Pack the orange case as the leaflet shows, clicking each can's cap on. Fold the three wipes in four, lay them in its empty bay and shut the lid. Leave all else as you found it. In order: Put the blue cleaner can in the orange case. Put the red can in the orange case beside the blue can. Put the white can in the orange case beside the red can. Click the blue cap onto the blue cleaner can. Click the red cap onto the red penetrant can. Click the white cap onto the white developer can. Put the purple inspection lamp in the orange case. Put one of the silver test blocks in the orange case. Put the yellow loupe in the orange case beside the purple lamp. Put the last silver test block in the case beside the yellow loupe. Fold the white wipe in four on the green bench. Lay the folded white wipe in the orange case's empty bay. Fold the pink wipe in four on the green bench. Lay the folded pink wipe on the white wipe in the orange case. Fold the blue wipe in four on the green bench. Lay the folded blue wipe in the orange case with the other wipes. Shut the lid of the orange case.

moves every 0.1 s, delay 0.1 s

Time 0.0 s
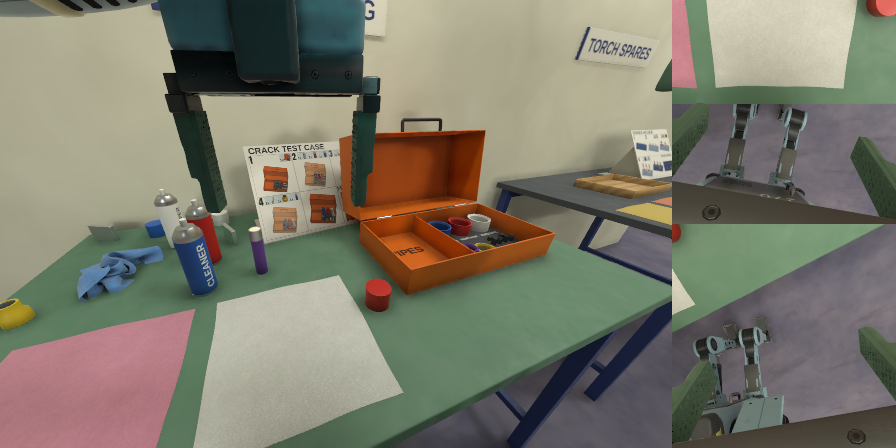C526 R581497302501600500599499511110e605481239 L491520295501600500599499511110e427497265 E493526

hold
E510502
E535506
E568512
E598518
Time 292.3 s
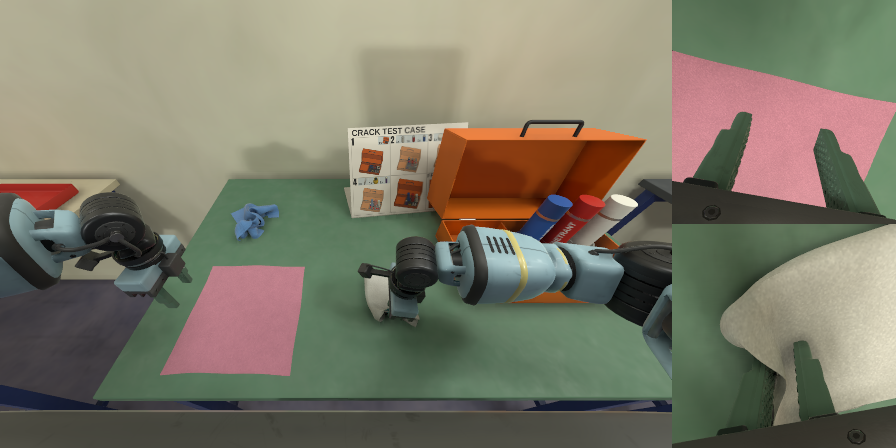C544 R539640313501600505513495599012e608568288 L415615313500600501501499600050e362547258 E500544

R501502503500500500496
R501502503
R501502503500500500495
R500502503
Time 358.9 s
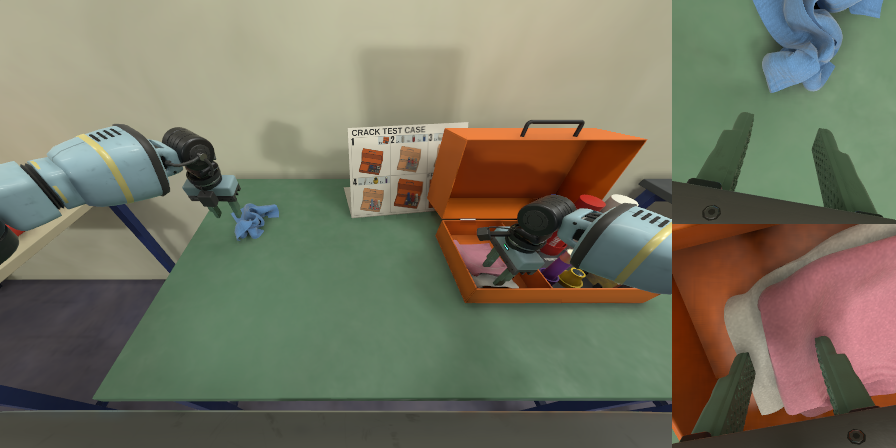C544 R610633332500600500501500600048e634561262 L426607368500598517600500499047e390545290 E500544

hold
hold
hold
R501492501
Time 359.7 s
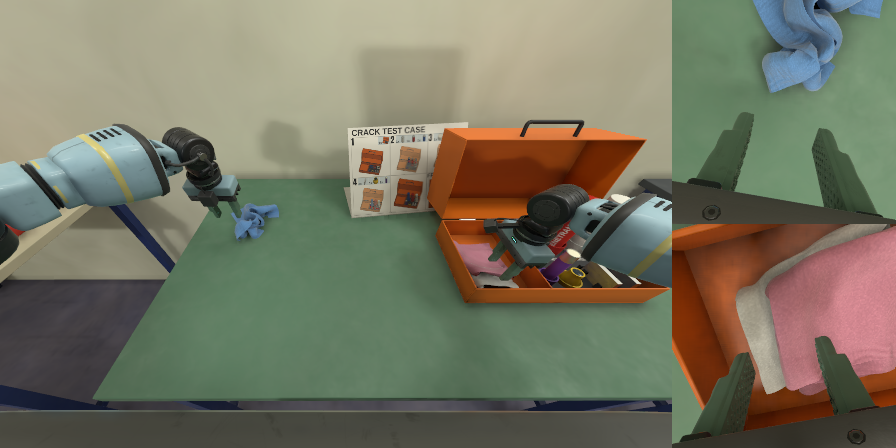C544 R610622333500600500502500600048e635557262 L426607368500598517600500499047e390545291 E500544

R499464509
R499469509
R499480506
R499489503
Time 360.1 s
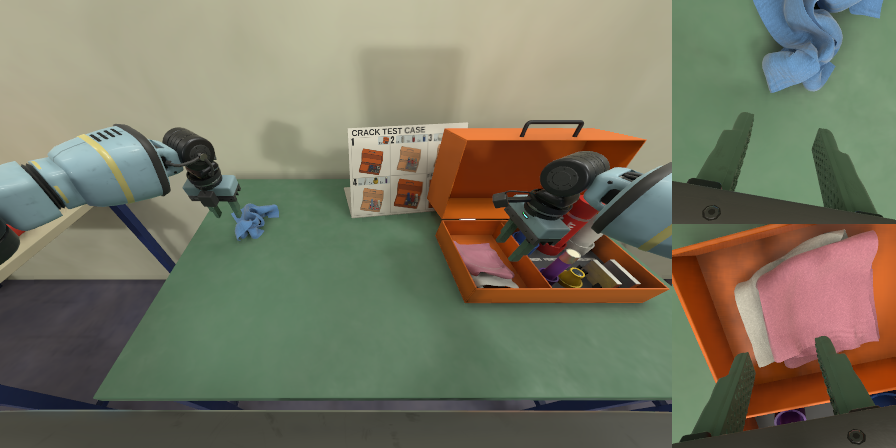C544 R610610337499600500502500600048e634553265 L426607368500598517600500499047e390545291 E500544

hold
R500500500
hold
R498500500
R490500499500503500500
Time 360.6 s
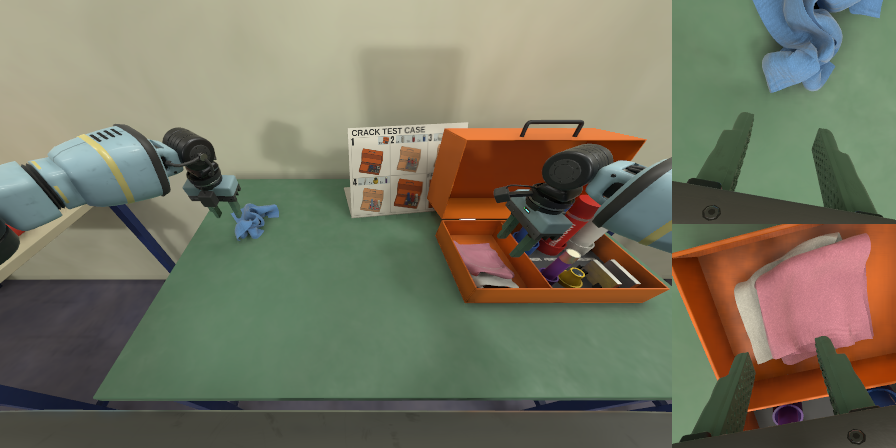C544 R609609337499600500502500600048e634553265 L426607368500598517600500499047e390545291 E500544

R478500497500507500497
R465499495500511500500
R455498494500513500500
R450498494500514500500e488499517
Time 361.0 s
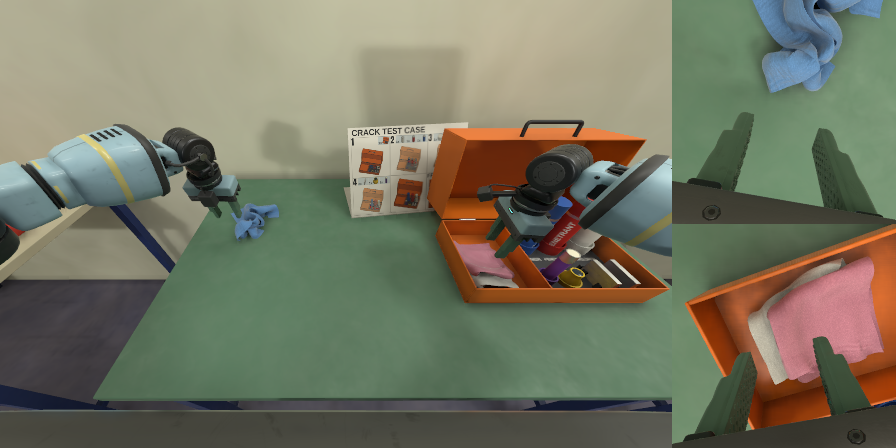C544 R595608335500600500517500599045e631554269 L426607368500598517600500499047e390545291 E500544

R451499494500515500500
R453499496500516501500
R456501498500516501497
R460503501501515502500
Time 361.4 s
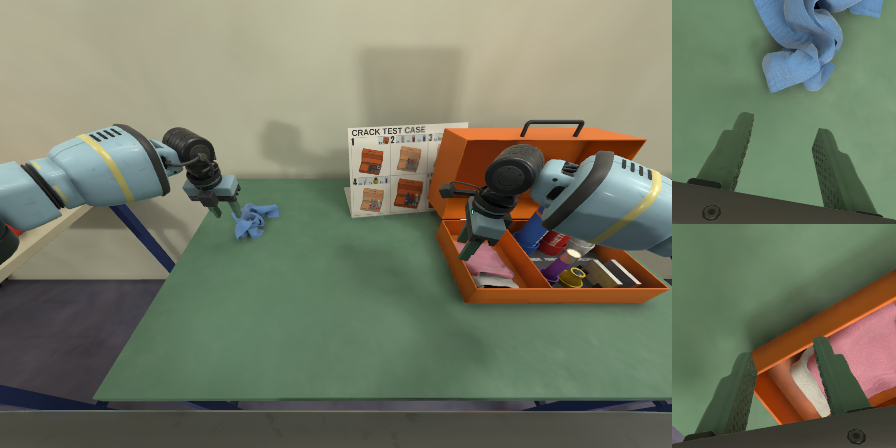C544 R575608334500600501539499592042e624554277 L426607368500598517600500499047e390545291 E500544

R463504504502515502500
R464504505502516502500
R464504506501516502500e479501518
R464504506501515502500
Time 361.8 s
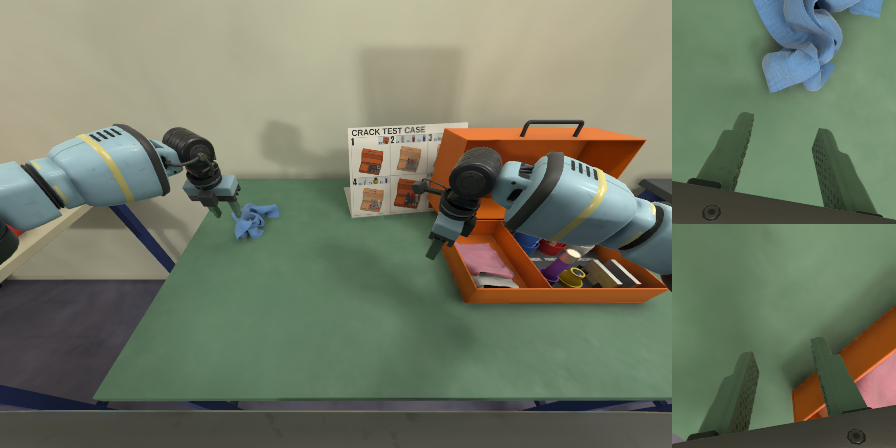C544 R559610337499600503559498581042e616556285 L426607368500598517600500499047e390545291 E500544

R464503506502515501500
R464504505502516501500
R464504505502516502497
R465504505502515502500
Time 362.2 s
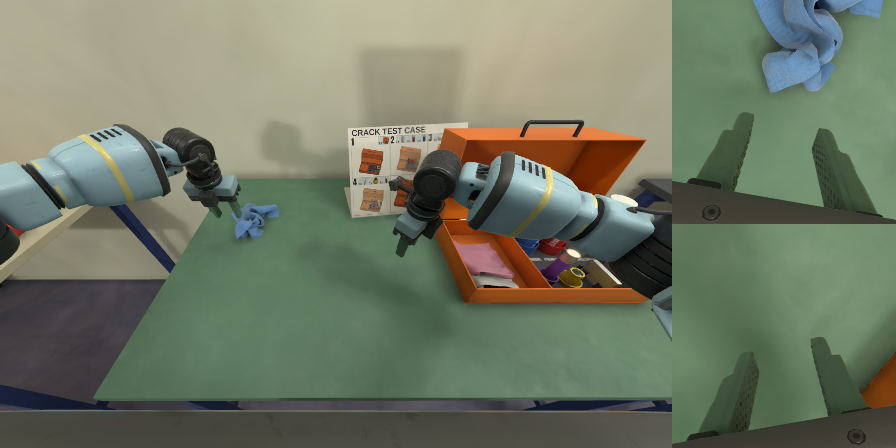C544 R543612340499600507576497564039e605558292 L426607368500598517600500499047e390545291 E500544

R465504506501515502500
R464504506501516502500
R464504505502516501500e471501513
R465504505502515501500e470500511
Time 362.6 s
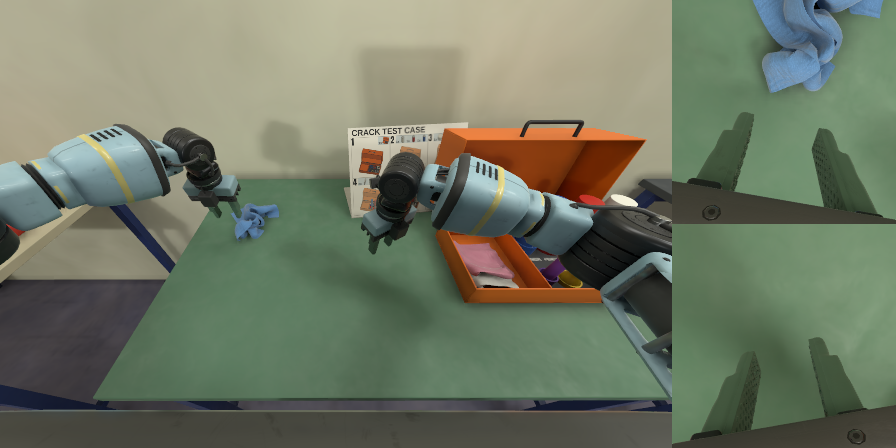C544 R528613342499600509589497545039e593560298 L426607368500598517600500499047e390545290 E500544

R465504506502515502497e469502510
R464504506502515502500
R464505505502515501500
R464503505502516501500
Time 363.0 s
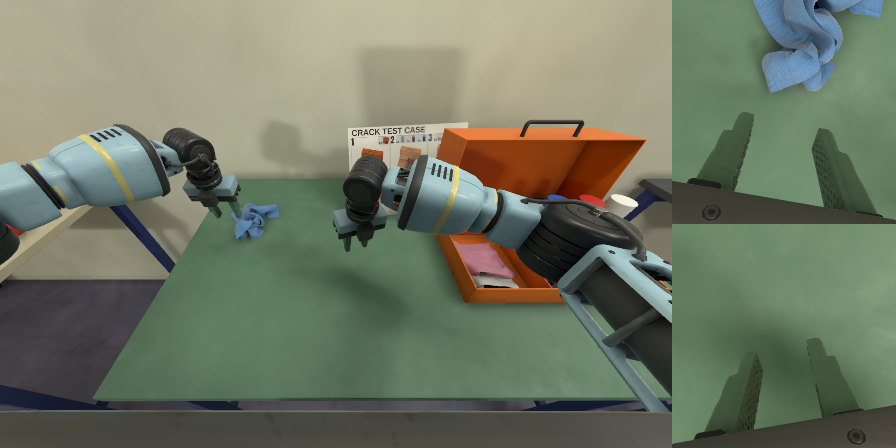C544 R513615345500599512597497523036e579561302 L426607368500598517600500499047e390545290 E500544

R465504505502516502500
R465504505502515502500
R465504506502515501500
R464504506501515501500
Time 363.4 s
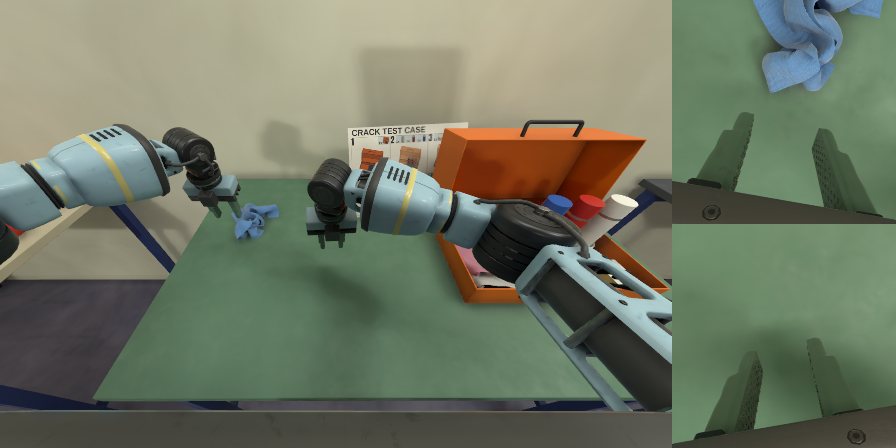C544 R497617348502599515600498499036e562563303 L426607368500598517600500499047e390545290 E500544

R465505505501515502500
R472504504502512502500e469497497
R480502503502509501500
R490500502
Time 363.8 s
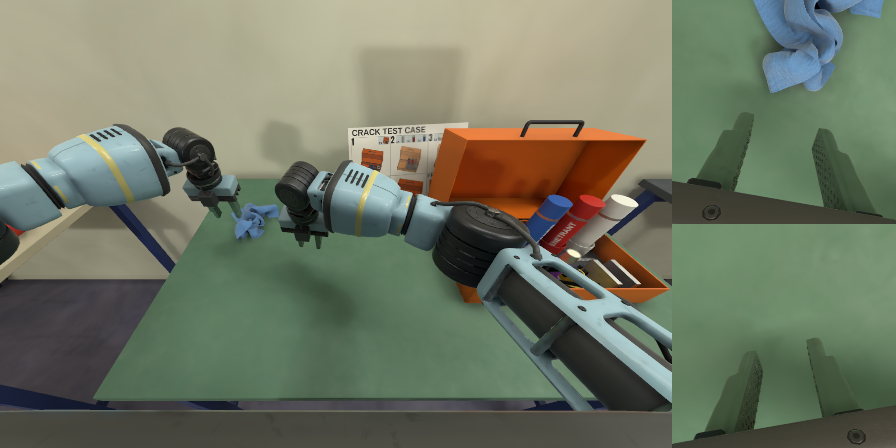C544 R485619350503599517598500481036e548562302 L426607368500598517600500499047e390545291 E500544

hold
R500500500500500500500
hold
L500500500 B501500501
B508499505
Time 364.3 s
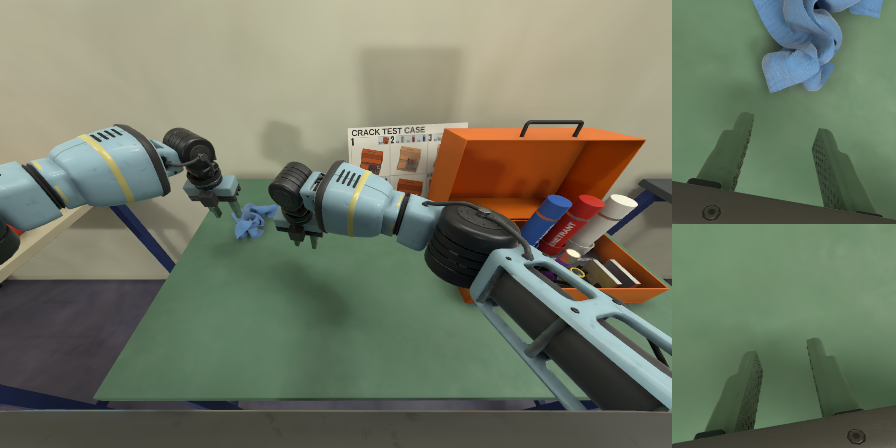C544 R484619350504599517598500480036e547562302 L426607368500598517600500499047e390545291 E500544

B520498514
B535497524
B547497533
B556497539
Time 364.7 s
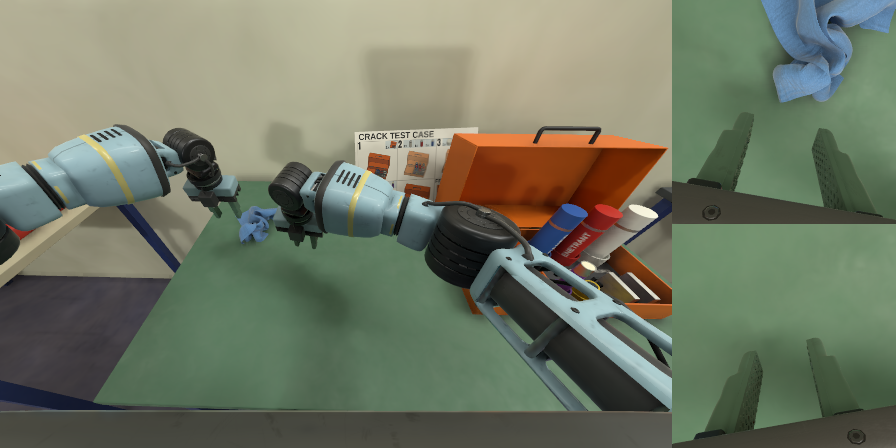C544 R484618351504598517598500480036e547562303 L426607369500598518600500499047e390545292 E500544

B560497542
B560497542
R500500500 B555497539
B548497534
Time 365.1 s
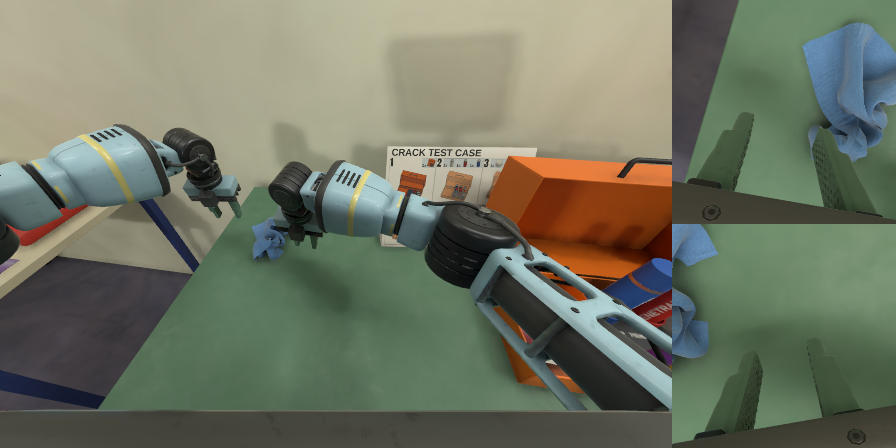C544 R484619350504599517598500480036e546562305 L426608368500598517600500499047e389545291 E500544

B537497527
B524498518
hold
hold
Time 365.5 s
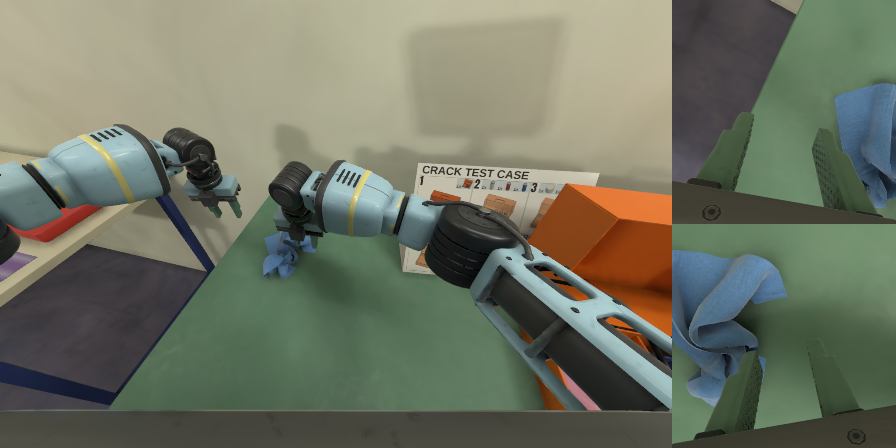C544 R484619350504599516598500480036e547562300 L426608368500599517600500499047e390545290 E500544

hold
hold
hold
hold
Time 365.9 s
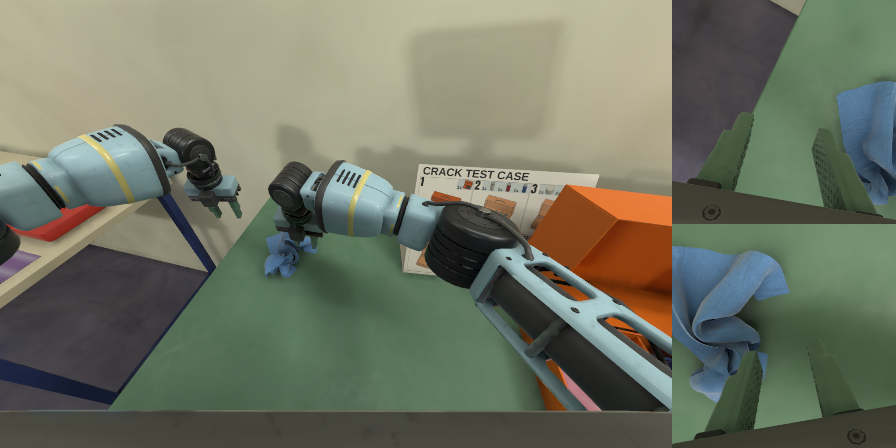C544 R484619351504598517598500480036e547562302 L426607368500598518600500499047e390545291 E500544

hold
hold
hold
hold
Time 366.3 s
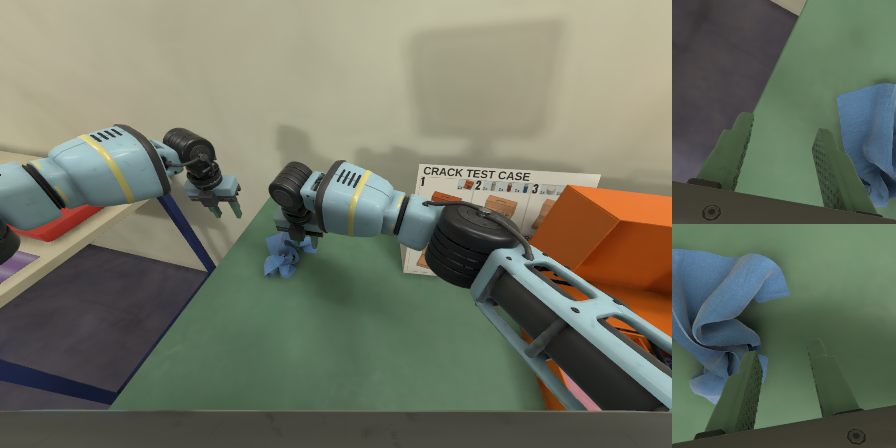C544 R484619350504599517598500480036e547562302 L426607368500598517600500499047e390545291 E500544

R501504505
R501509509500499500500
R501514514499498500500
R501517518499498501500
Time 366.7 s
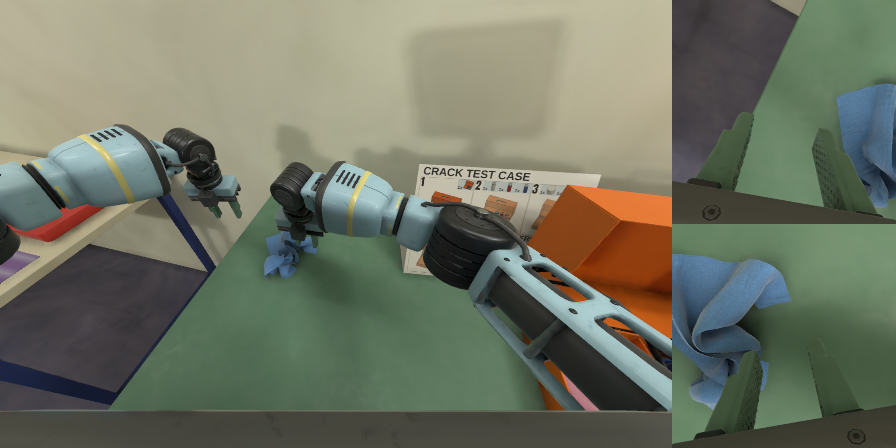C544 R485621352504599517598500480036e546563301 L426607368500598517600500499047e390545291 E500544

R502519520499498501500
R502521519500498501500
R501522516500498500500
R501523512
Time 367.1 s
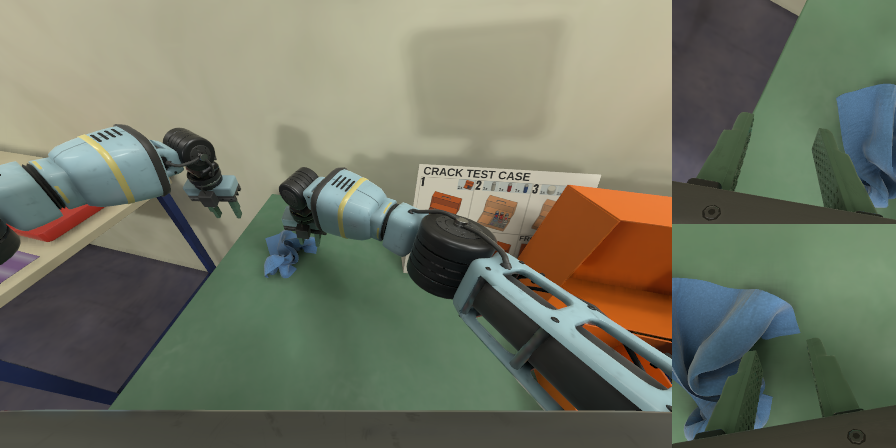C544 R486630361502599515599501484036e536566298 L426607368500598517600500499047e390545291 E500544

R500520508
R501516505
R500508502
R500502501
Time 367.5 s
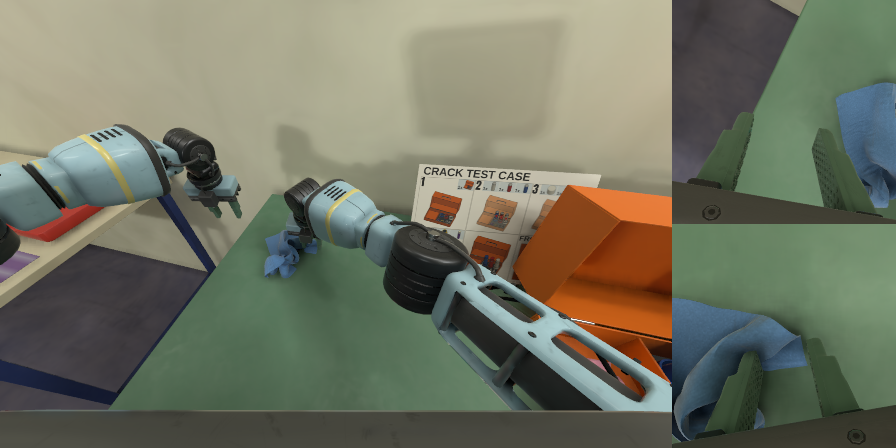C544 R487638364502599515599500484036e530568295 L426607368500598517600500499047e390545291 E500544

hold
hold
hold
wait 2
R500500499501500500500
